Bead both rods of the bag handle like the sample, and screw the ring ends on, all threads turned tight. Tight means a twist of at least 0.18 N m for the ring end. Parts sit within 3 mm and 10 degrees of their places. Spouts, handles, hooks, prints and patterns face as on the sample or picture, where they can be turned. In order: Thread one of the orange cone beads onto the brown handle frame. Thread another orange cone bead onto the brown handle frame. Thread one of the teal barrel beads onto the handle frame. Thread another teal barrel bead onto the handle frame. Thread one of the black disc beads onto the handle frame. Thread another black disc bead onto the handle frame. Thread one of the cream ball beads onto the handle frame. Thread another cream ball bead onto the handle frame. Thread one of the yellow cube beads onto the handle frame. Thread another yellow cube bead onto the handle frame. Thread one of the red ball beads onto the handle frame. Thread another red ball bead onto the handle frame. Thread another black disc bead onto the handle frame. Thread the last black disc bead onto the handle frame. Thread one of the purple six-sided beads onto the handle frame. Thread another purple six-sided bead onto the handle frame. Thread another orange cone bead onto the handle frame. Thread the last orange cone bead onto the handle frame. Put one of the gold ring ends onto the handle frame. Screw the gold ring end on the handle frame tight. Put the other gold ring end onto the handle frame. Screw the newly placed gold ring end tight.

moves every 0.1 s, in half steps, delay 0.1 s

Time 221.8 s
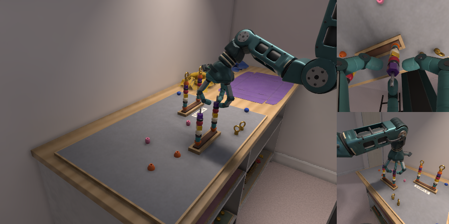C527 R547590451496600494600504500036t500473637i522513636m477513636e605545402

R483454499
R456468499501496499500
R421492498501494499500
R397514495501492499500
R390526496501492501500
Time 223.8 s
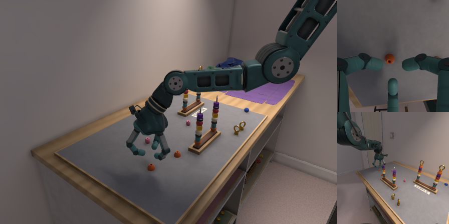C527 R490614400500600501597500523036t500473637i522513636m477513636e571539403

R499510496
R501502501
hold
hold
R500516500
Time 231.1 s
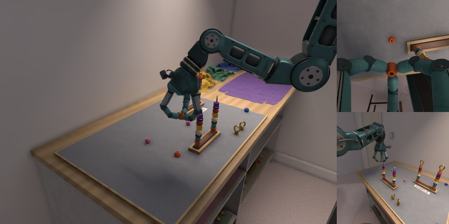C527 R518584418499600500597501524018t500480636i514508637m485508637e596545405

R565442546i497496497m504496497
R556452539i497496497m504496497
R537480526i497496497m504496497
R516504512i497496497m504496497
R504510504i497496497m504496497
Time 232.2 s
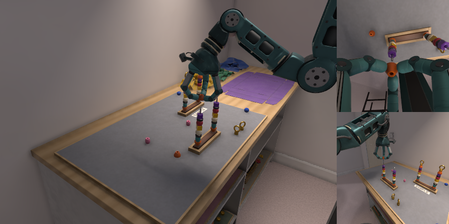C527 R530576427500600500597500524018t500480636i514508637m485508636e601545404

R501524501i497496497m503496497
R501522499i497496497m503496497
R501518499i497496497m503496497
R500516500i497496497m503496497
R500518500i497496497m503496497
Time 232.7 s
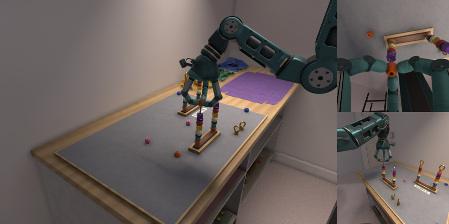C527 R530581427500600500597500524018t500480636i514508636m485508636e602545403

R500520500i497496497m503496497
R500526500i497496497m503496497
R500530500i497496497m503496497
R500520500i497496497m503496497
R500508500i497496498m503496498
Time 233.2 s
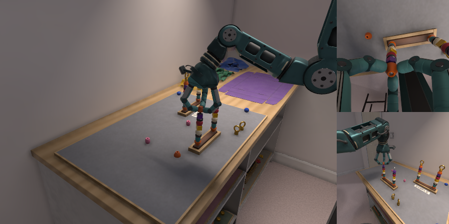C527 R530587427500600500597500524018t500480636i514508636m485508636e604545402

Ri497496498m503496498
Ri497496498m503496498
Rt500503499i498497498m502497498
R500498500t500501499i499499499m501499499
R500494500t500499500i501500500m499500500
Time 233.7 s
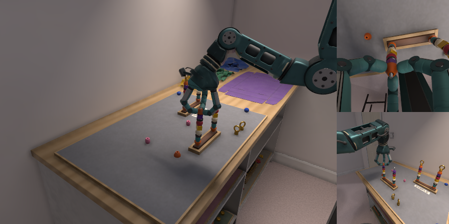C527 R530588427500600500597500524018t500480636i514508637m485508637e604545402

R500484500t500498500i501501500m499501500
R496474498500502500500t500497500i502501500m498501500
R479470489500504500500t500495500i507504500m494503500
R458472476500506500500t500495500i508505500m493504500
R437478468500506500500
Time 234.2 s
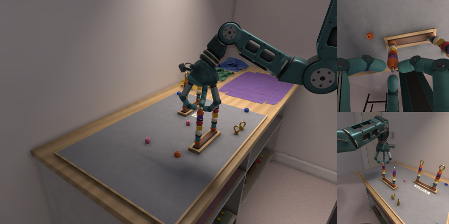C527 R528584426500600500597500523024t500477636i516509637m483510636e602545403

R429492462500508500500
R437524465500508500500
R453558475500508500500
R474586486499510501500
R489600494500510503500
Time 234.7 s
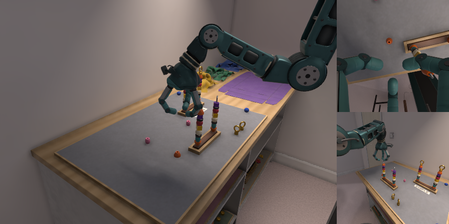C527 R512589418501600500599499515036t500473636i523513637m478513637e592545405

R499606499500510503500
R503602500501510501500
R503582500501508501500
R501558501
R500528503
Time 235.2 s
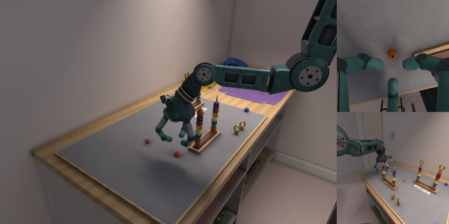C527 R512613417500600500600500507036t500473636i523513637m478513637e593545405

R501510501500502500500
hold
hold
R500514500
R500532500
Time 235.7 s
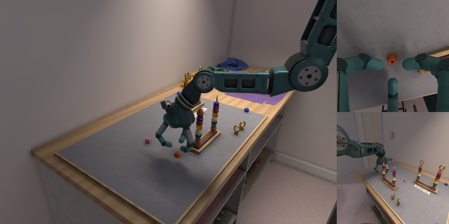C527 R512615417500600500600500506036t500473636i523513637m478513637e592545405

R500540500
R499538499
R500528500
R501518499
R500508500
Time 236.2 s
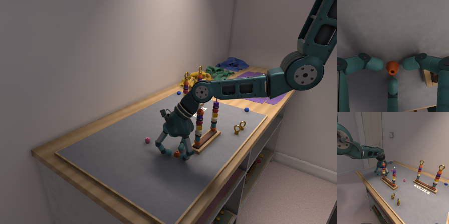C527 R512624417500600500600500506036t500473636i523513637m478513637e590544405

hold
R500500500
hold
Rt500503500i497499500m503499500
Rt500506500i493496500m504497500
Ri491495500
Rt500504500i495497500m504497500
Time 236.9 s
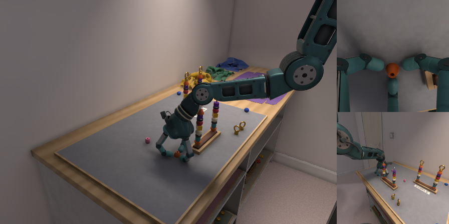C527 R512625417500600500600500506029t500477636i520511637m480511637e590544405

Rt500503500i496498500m504497500
Rt500503500m504497500
Rt500503500
Rt500499500i498499499m501499499
Rt500501498i496497497m504498497
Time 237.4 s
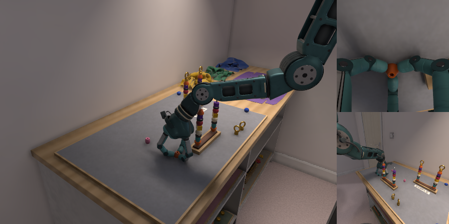C527 R512625417500600500600500506020t500481637i515509637m484509637e590544405

hold
Rt500503498i495497497m505497497
R500498500
R500496500
R500492500
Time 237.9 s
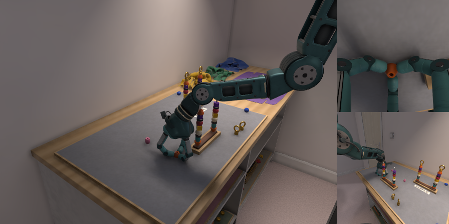C527 R512625417500600500600500506019t500480636i514508636m485509636e590544405

R500486500m504497498
R500480500
R500472500
R500442500
R500412500
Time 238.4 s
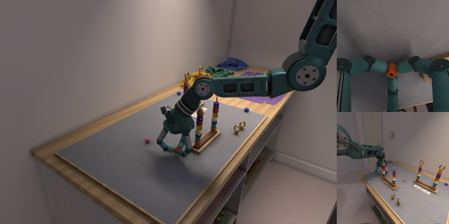C527 R512617417500600500600500506019t500480636i514508636m485509637e592545405

R501394501
R504394504
R513398512
R524404524
R539414538i497497498m504497497
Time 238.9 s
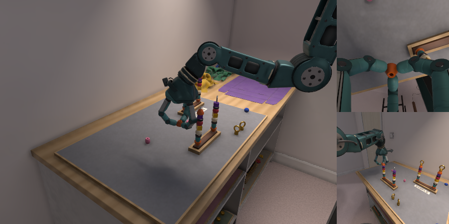C527 R514590419500600500600500506019t500480636i514508636m485509637e595545404

R549426550
R560440559
R568450565
R572458570t500504498i497497498m504496497
R574464571i497497498m504496497
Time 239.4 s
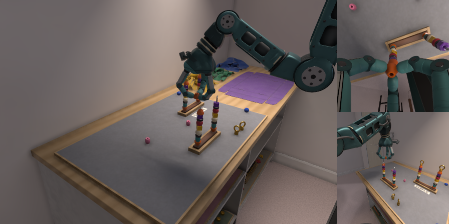C527 R530574435499600500600501506019t500480636i514508636m485509636e599545405

R574470571i497497498m504496497
R571478571i497497498m504496497
R557496559i497497498m504496497
R541514541i497497498m504496497
R521530521i497497498m504496497
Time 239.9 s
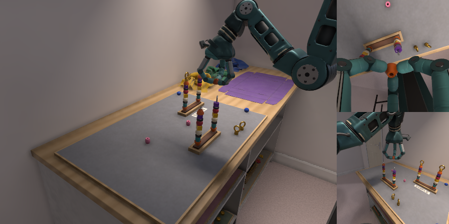C527 R546571450500600500600500506019t500480636i514508636m485509636e601545407

R507536507i497496498m503496497
R500526500i497496498m503496497
Ri497496498m503496497
Ri497496498m503496497
Ri497496498m503496497
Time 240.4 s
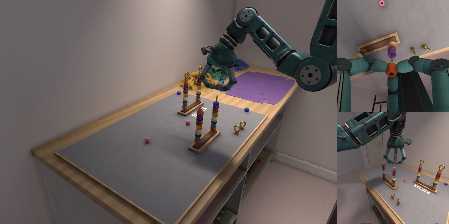C527 R547576451500600500600500506019t500480636i514508636m485509636e602545405

R500502500i497496498m503496497
R501512501i497496498m503496497
R503522500i497496498m503496497
R503524500i497496498m503496497
R500522500i498496497m503496497
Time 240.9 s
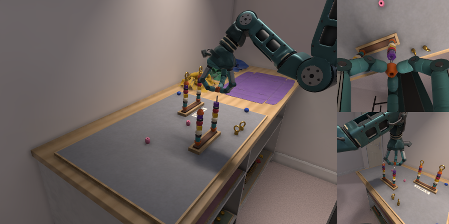C527 R548580451500600500600500506019t500480636i514508637m485509636e603545404

R500518500i498496497m503496497
R500516500i498496497m503496497
R500518500i498496498m503496497
R500520500i498496498m503496497
R500526500i498496498m503496497
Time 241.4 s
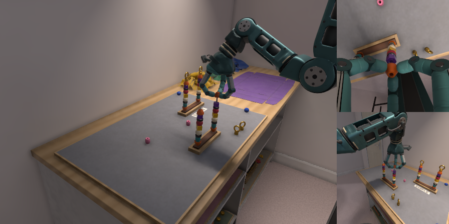C527 R548585451500600500600500506019t500480636i514508636m485509636e604545403

R500530500i498496498m503496497
R500520500i498496498m503496497
R500508500i498496498m503496497
Ri498496498m503496497
Ri498496498m503496498
